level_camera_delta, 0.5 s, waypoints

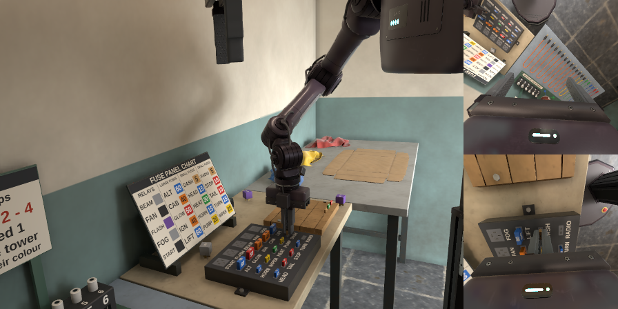R 133 443 921, 0 100 0, 88 0 -47, 4. L -4 -18 536, 0 100 0, 16 0 -99, 110. Base. Camera 498, -1 24 97, 100 5 0

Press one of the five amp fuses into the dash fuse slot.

R502510500500500500496 L499500500500500500500 B500500500
